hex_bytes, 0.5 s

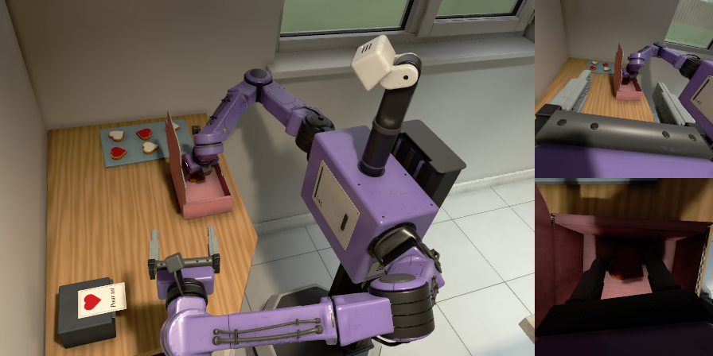R -131 948 1003, -24 91 35, 83 0 55, 62. L -91 657 516, -18 7 98, 98 0 18, 94. Base. Camera 971, 7 68 73, 99 -11 0

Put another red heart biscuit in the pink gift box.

A2088349D8127D67B956B800800800800800800000800800800
